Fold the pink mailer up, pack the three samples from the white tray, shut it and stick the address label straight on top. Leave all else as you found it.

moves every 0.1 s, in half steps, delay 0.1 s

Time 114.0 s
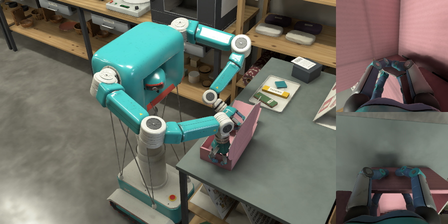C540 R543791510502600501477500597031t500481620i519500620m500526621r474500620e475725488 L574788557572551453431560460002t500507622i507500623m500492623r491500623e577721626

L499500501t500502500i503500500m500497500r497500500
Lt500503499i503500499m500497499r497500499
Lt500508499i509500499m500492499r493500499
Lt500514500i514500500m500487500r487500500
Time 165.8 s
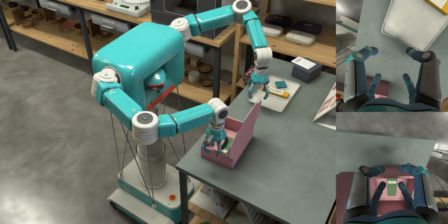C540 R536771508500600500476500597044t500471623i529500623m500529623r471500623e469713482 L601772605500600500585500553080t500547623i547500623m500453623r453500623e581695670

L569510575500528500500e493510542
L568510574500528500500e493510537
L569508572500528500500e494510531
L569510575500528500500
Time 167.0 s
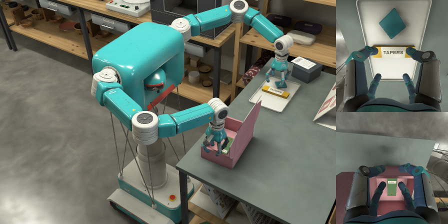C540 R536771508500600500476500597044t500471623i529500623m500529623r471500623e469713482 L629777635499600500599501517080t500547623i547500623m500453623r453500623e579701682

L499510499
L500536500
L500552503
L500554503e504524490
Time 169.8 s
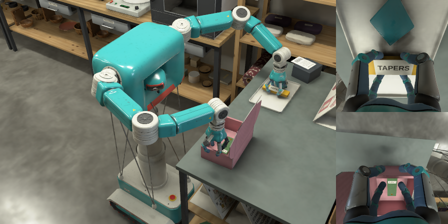C540 R536771508500600500476500597044t500471623i529500623m500529623r471500623e469713482 L629792635500600500599500517053t500533622i533500622m500466623r466500622e581708679

L472438474500494500500
L464444465500488500500e496468501
L453456454500476500500e497470494
L443468443500466500500e500476486
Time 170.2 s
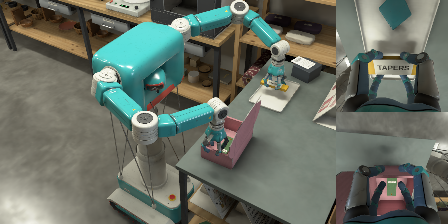C540 R536771508500600500476500597044t500471623i529500623m500529623r471500623e469713482 L623780629500600500598500521053t500533622i533500622m500466623r466500622e580701681

L434478436501458499500e503482477
L430484432501452499500e505486470
L428486430500448500500e507488463
L428484430497448500500e507490461
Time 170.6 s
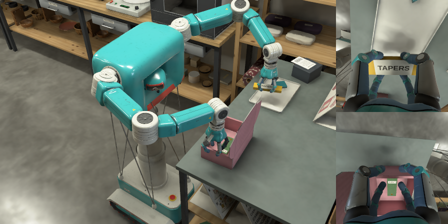C540 R536771508500600500476500597044t500471623i529500623m500529623r471500623e469713482 L608775613500600500584500554053t500533622i533500622m500466623r466500622e581696674

L430484432499448499500e505486453
L428486430500448500500
L428486430500450500500
L427484429500448500500
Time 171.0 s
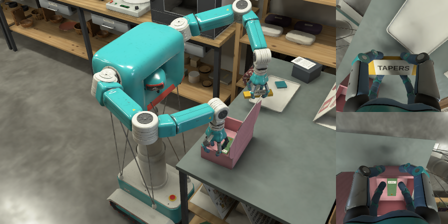C540 R536771508500600500476500597044t500471623i529500623m500529623r471500623e469713482 L595772600500600500562500579053t500533622i533500622m500466623r466500622e582694666

L431486430499450499500
L431488428499452499500e496492429
L437490425499456501500e491490421
L441492421499460501500
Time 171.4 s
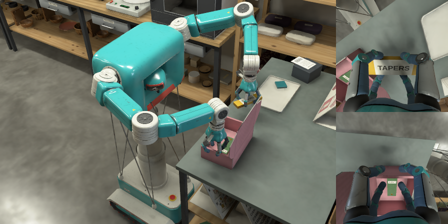C540 R536771508500600500476500597044t500471623i529500623m500529623r471500623e469713482 L578770582500600500525500597053t500533622i533500622m500466623r466500622e581692647

L444496418500466500500
L448498414499470499500
L450500412499472499500
L451500414499472499500e465510411
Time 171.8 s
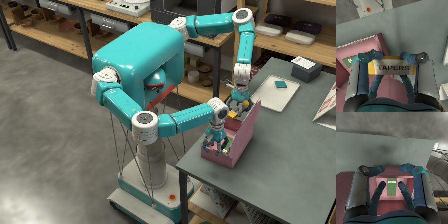C540 R536771508500600500476500597044t500471623i529500623m500529623r471500623e469713482 L566770563500600500500500600053t500533622i533500622m500466623r466500622e576693628

L451500414499472499500e458508413
L453502415499474499500e455516418
L458510424499482501500e456524428
L468514440499490501500e462524442
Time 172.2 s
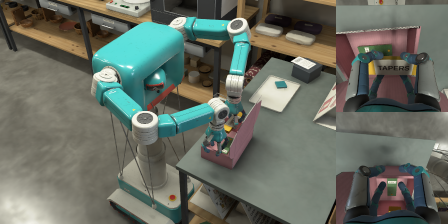C540 R536771508500600500476500597044t500471623i529500623m500529623r471500623e469713482 L557771547500600500482500598053t500533622i533500622m500466623r466500622e569695614

L482508467
hold
L499498501
hold
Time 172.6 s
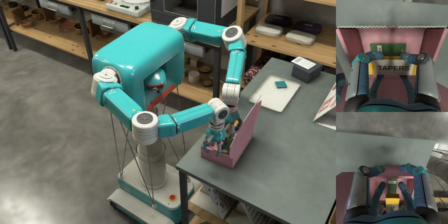C540 R536771508500600500476500597044t500471623i529500623m500529623r471500623e469713482 L553773538499600500477500597053t500533622i533500622m500466623r466500622e564699606

L499502501
L499522501
L500542503
L499552501
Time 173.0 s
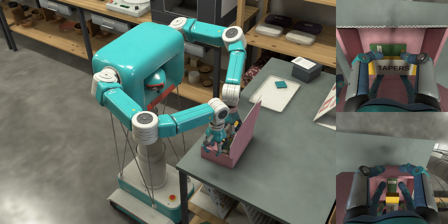C540 R536771508500600500476500597044t500471623i529500623m500529623r471500623e469713482 L553775538499600500477500597053t500533622i533500622m500466623r466500622e564700606

L499554501
L499546501
L499536501
L497526500
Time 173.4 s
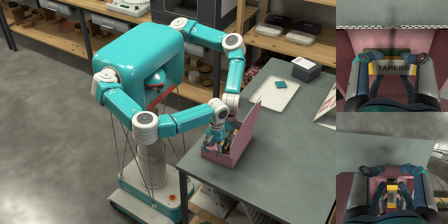C540 R536771508500600500476500597044t500471623i529500623m500529623r471500623e469713482 L553788538499600500477500597053t500533622i533500622m500466623r466500622e563709605

L499518501e496508496
L499508501
hold
hold
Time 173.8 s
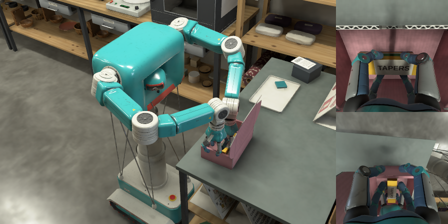C540 R536771508500600500476500597044t500471623i529500623m500529623r471500623e469713482 L553792538499600500477500597053t500533622i533500622m500466623r466500622e563710604

hold
Lt500491498i487499497m499514496r514499497
Lt500501500i499500500m500501500r501500500
Lt500501500i501500500m500499500r499500500
Lt500502500i502500500m500498500r498500500
Lt500503500i503500500m500497500r497500500
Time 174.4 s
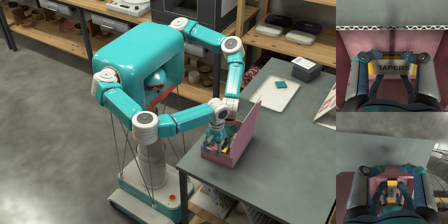C540 R536771508500600500476500597044t500471623i529500623m500529623r471500623e469713482 L553792538499600500477500597058t500535623i536500623m500464623r463500623e563710604

Lt500507500i507500500m500493500r493500500
Lt500508500i508500500m500492500r492500500
Lt500506500i506500500m500495500r495500500
Lt500502500i503500500r498500500
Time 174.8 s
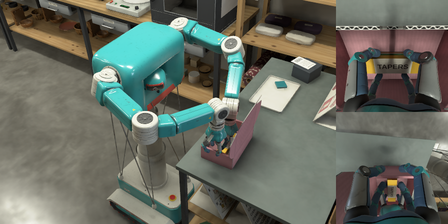C540 R536771508500600500476500597044t500471623i529500623m500529623r471500623e469713482 L553792538499600500477500597071t500542623i542500623m500457623r457500623e563710604

hold
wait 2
L499480501
L497450503
L497428506
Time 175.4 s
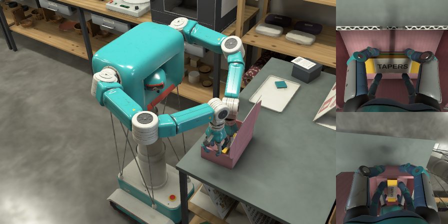C540 R536771508500600500476500597044t500471623i529500623m500529623r471500623e469713482 L553791538499600500477500597073t500543623i543500623m500457623r456500623e563709604

L498424507
L505434517501502499500e509454519
L516446534501504499500
L530460554500506500500
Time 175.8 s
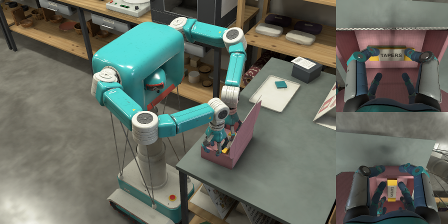C540 R536771508500600500476500597044t500471623i529500623m500529623r471500623e469713482 L554775541500600500478500598073t500543623i543500623m500457623r456500623e566697610

L542474573500508500500
L547484585500510500500
L552488589501512501500e539480587
L553488590501512501500e532482586
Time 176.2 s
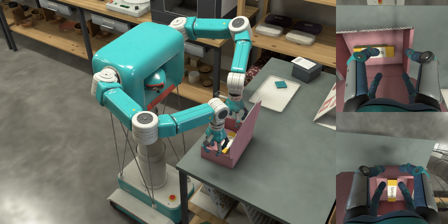C540 R536771508500600500476500597044t500471623i529500623m500529623r471500623e469713482 L563770557500600500485500599073t500543623i543500623m500457623r456500623e576693627

L552488589500512500500e526486586
L553490590500510500500e522490590
L556494588501508501500e516496587
L562498585e511498584
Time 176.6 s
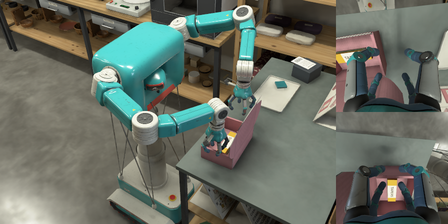C540 R536771508500600500476500597044t500471623i529500623m500529623r471500623e469713482 L575768577500600499493501600073t500543623i543500623m500457623r456500623e580690647

L564502582
L565504579500502500500
L567506579
L569508578
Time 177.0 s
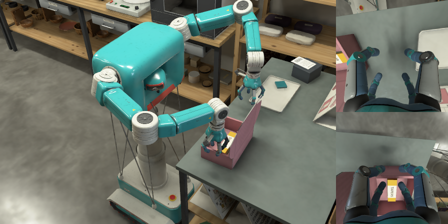C540 R536771508500600500476500597044t500471623i529500623m500529623r471500623e469713482 L589769594499600499495501600073t500543623i543500623m500457623r456500623e581691664

L569508578e494506555
L569506578e492502549
L567506579
L566506578
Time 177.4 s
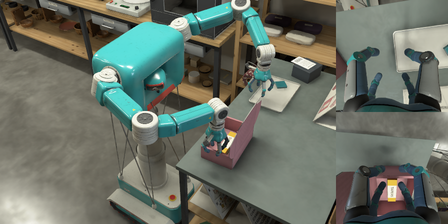C540 R536771508500600500476500597044t500471623i529500623m500529623r471500623e469713482 L605771611500600499495501600073t500543623i543500623m500457623r456500623e580693676

L567506579
L569508578
L567508577
L566506578e500508511
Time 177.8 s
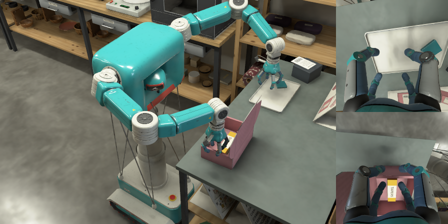C540 R536771508500600500476500597044t500471623i529500623m500529623r471500623e469713482 L618773626500600499495501600073t500543623i543500623m500457623r456500623e578695682

L567506579
L567506577500500500500
L567508579
L551504559
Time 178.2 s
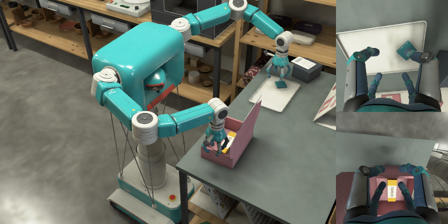C540 R536771508500600500476500597044t500471623i529500623m500529623r471500623e469713482 L635776646500600499495501600073t500543623i543500623m500457623r456500623e579700684

L523500530
hold
hold
L499498499
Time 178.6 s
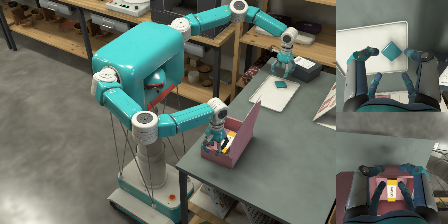C540 R536771508500600500476500597044t500471623i529500623m500529623r471500623e469713482 L640776652500600499495501600073t500543623i543500623m500457623r456500623e579701683

L500512500
L500536503500498500500
L500552503500496500500
L500556503
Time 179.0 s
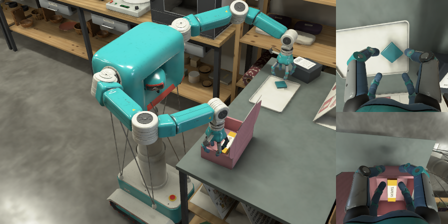C540 R536771508500600500476500597044t500471623i529500623m500529623r471500623e469713482 L640782652500600500494500600073t500543623i543500623m500457623r456500623e580705682

L500548503500498500500
L499538501e505518487
L499532501
L499526501
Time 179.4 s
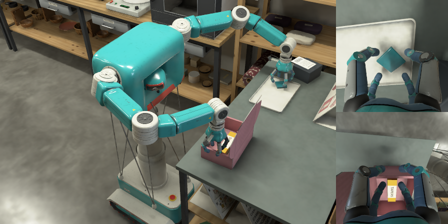C540 R536771508500600500476500597044t500471623i529500623m500529623r471500623e469713482 L641791652499600500493500600073t500543623i543500623m500457623r456500623e581709680

L499518501
L497506500
L499500501
hold
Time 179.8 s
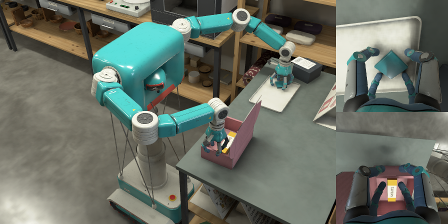C540 R536771508500600500476500597044t500471623i529500623m500529623r471500623e469713482 L640796652499600500493500600073t500543623i543500623m500457623r456500623e581712679

hold
Lt500492500i492500500m500508500r508500500
Lt500488500i488500500m500512500r512500500
Lt500488500i488500500m500512500r512500500
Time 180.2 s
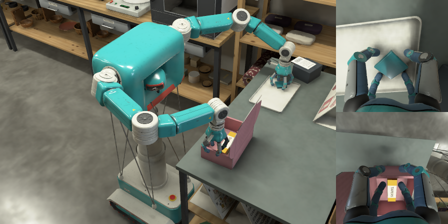C540 R536771508500600500476500597044t500471623i529500623m500529623r471500623e469713482 L641796652500600500493500600062t500537623i538500623m500462623r462500623e581712679

Lt500488500i488500500m500512500r512500500
Lt500494500i494500500m500507500r506500500
Lt500494498i490500497m500511497r511500497
Lt500487494i480500492m500522491r521500491
Lt500481491i473500487m500529487r528500487
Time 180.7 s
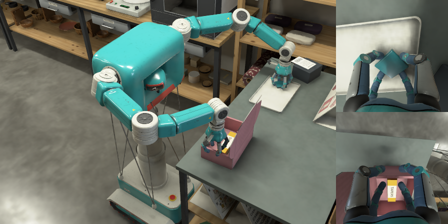C540 R536771508500600500476500597044t500471623i529500623m500529623r471500623e469713482 L641796652500600500493500600050t500531623i531500623m500467623r468500623e581712679

Li474500488
hold
Lm500527488
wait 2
L497476500
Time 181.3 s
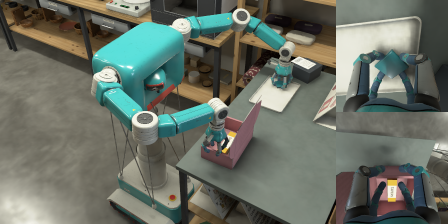C540 R536771508500600500476500597044t500471623i529500623m500529623r471500623e469713482 L641796652500600500493500600049t500530622i531500623m500468623r468500623e581712679

L494454497
L489438488
L481434480
L470436468500502500500
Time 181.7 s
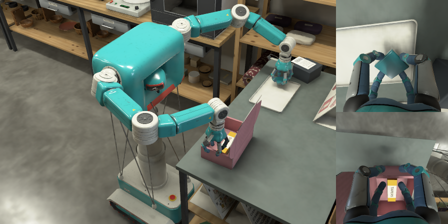C540 R536771508500600500476500597044t500471623i529500623m500529623r471500623e469713482 L639787650500600500493500600049t500530622i531500623m500468623r468500623e580707681

L460444458500504500500e490454510
L449458446500508500500e493462504
L438472435500512500500
L431482428500514500500
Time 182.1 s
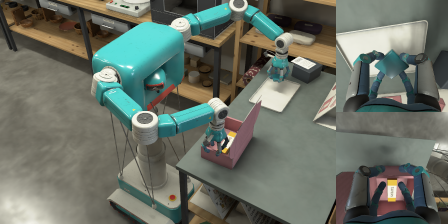C540 R536771508500600500476500597044t500471623i529500623m500529623r471500623e469713482 L629777640500600500497500600049t500530622i531500623m500468623r468500623e578698684

L428486425500516500500
L426486422500516500500
L427488423500516500500e506486469
L428488422500516500500e508486462
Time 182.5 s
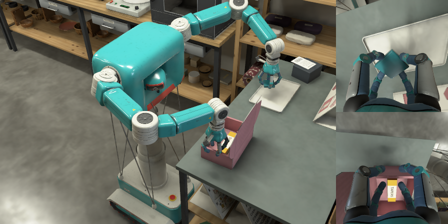C540 R536771508500600500476500597044t500471623i529500623m500529623r471500623e469713482 L614774623500600500509500600049t500530622i531500623m500468623r468500623e579695681

L427488423499516501500e508490459
L427486423499516501500
L428488425500516500500
L430486423500516500500
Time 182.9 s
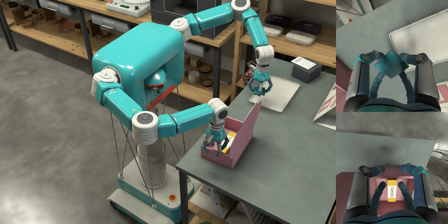C540 R536771508500600500476500597044t500471623i529500623m500529623r471500623e469713482 L598772606500600500521500598049t500530622i531500623m500468623r468500623e580693672

L427488423499516501500
L427488423499516501500e502490429
L430488423500516500500
L433490421500516500500
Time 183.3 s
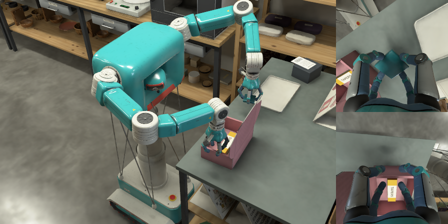C540 R536771508500600500476500597044t500471623i529500623m500529623r471500623e469713482 L581770587500600500534500594049t500530622i531500623m500468623r468500623e581691654

L436492415500514500500
L441496412500512500500
L444498410499512499500e480508409
L447500410497512500500e473508407
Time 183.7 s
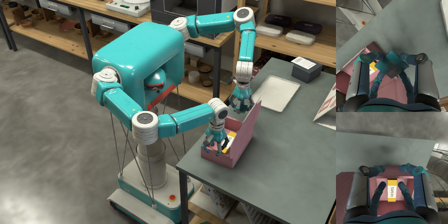C540 R536771508500600500476500597044t500471623i529500623m500529623r471500623e469713482 L568770568500600500544500590049t500530622i531500623m500468623r468500623e579693635

L449500408497512500500
L449500408500512500500
L448502411500510500500
L455510421499508499500
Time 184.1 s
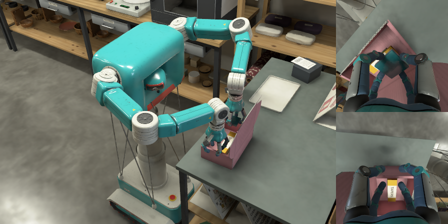C540 R536771508500600500476500597044t500471623i529500623m500529623r471500623e469713482 L559770550499600500550500586049t500530622i531500623m500468623r468500623e573696620

L468514437
L482510464e474512464
L492502488
hold
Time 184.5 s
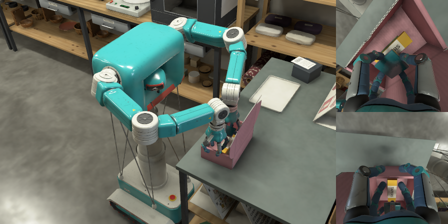C540 R536771508500600500476500597044t500471623i529500623m500529623r471500623e469713482 L553773538500600500553500585049t500530622i531500623m500468623r468500623e565700607

hold
hold
hold
L501522501
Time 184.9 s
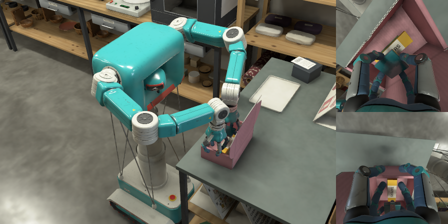C540 R536771508500600500476500597044t500471623i529500623m500529623r471500623e469713482 L553773538500600500553500585049t500530622i531500623m500468623r468500623e564700607

L499548501
L499554501
L497542500
L499530501
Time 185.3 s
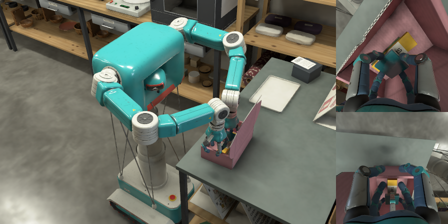C540 R536771508500600500476500597044t500471623i529500623m500529623r471500623e469713482 L553784538500600500553500585049t500530622i531500623m500468623r468500623e564707606

L499520501
L499510501
hold
hold
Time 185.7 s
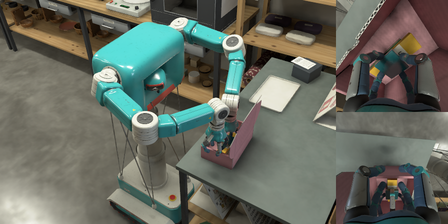C540 R536771508500600500476500597044t500471623i529500623m500529623r471500623e469713482 L553787538500600500552500585049t500530622i531500623m500468623r468500623e564709605

hold
Lt500491498i486500496m499515496r514500496
Lt500499500i499500500m500501500r501500500
Lt500501500i501500500m500499500r499500500
Lt500502500i502500500m500498500r498500500
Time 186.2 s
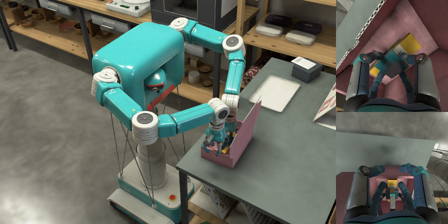C540 R536771508500600500476500597044t500471623i529500623m500529623r471500623e469713482 L553787538500600500553500585052t500531623i532500623m500467623r467500623e564709605

Lt500503500i503500500m500497500r497500500
Lt500505500i505500500m500496500r496500500
hold
Lt500503500
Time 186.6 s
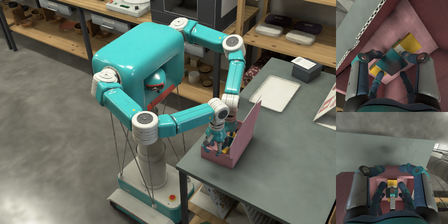C540 R536771508500600500476500597044t500471623i529500623m500529623r471500623e469713482 L553787538500600500553500585060t500536623i537500623m500463623r463500623e564709605

hold
Lt500501500
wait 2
L497484503
L493458504e501470501
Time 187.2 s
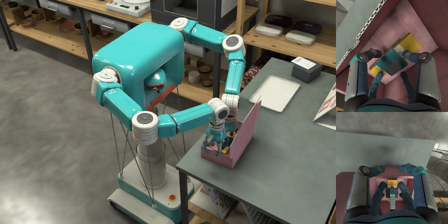C540 R536771508500600500476500597044t500471623i529500623m500529623r471500623e469713482 L553787538500600500553500585063t500538623i538500623m500462623r462500623e564709605

L490440507e504458507
L488436508e505462511
L491450505e503470509
L496476504
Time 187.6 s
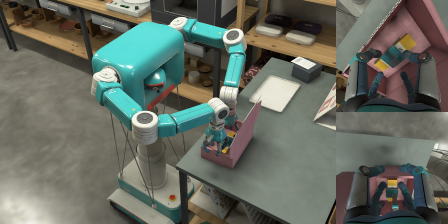C540 R536771508500600500476500597044t500471623i529500623m500529623r471500623e469713482 L551776539500600500553500585063t500538623i538500623m500462623r462500623e565702607

hold
hold
hold
R500466494509500495500t500505500i495500500m500496500r506500500 L518466519491522505500t500492500i492500500m500509500r508500500
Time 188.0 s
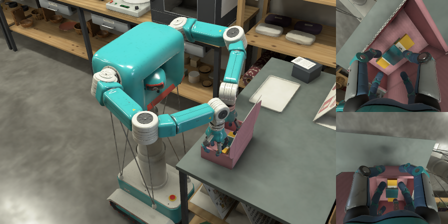C540 R536771508500600500476500597044t500471623i529500623m500529623r471500623e469713482 L551774540500600500553500585063t500538623i538500623m500462623r462500623e565700607

R502436487516502490500 L539436538484542510500t500488500i488500500m500512500r512500500
R503424486517502489500i495500500m500496500 L548422548480550511500t500488500i488500500m500513500r512500500
R503426486517500489500i498500499m500499500r502500499 L544426546479550509500t500498500i496500499m500505499r504500499
R503426483520500489500t500506498i492500497m500493498r508500497 L543426545479550507500t500491497i487500495m500514495r513500495
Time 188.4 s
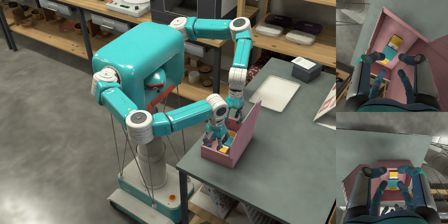C540 R537757505508599512476490597036t500476623i524500623m500525623r476500623e464708479 L560759548491599487578515561040t500526623i527500623m500474623r473500623e575695626

R503426483520500489500t500501500i499500500m500498500r501500500 L544426546477548505500t500498499i497500499m500504499r503500499e528482587
R505426485520500489500r499500501 L548428545476546504500t500491497i488500496m500512496r512500496
R507432485517500489500m500501501 L551432539477542502500t500501501i502500502m500497502r498500502
R518446478514502492500 L561444533482532501500t500497500i496500499m500505499r504500499
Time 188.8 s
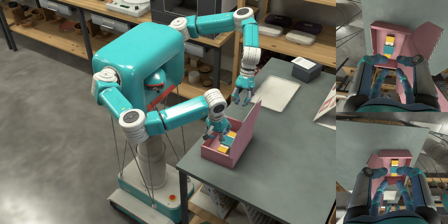C540 R539742502516595526475478594032t500478623i522500623m500523623r478500623e460705477 L571744557482595474593525528024t500520621i518500620m500482620r482500620e580693643

R530464474510502496500t500499500e520484512 L573458524489522500500t500503502i505500503m500494503r495500503e506504524
R546482470506500497500 L583472518494512500500e501500513
R553494469 L582480513e500502497
R536498480 L552488508
